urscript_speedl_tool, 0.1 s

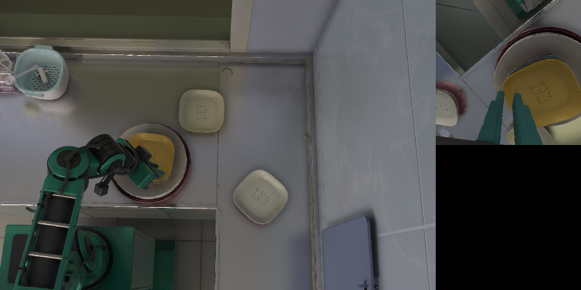R -161 1218 249, 28 96 6, -66 15 74, 15. Camera 2217, 0 97 26, 100 0 0

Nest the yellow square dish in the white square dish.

speedl(in_tool([0.022, 0.103, -0.044, 0.17, 0.05, -0.68]), a=5)
rq_move(225)
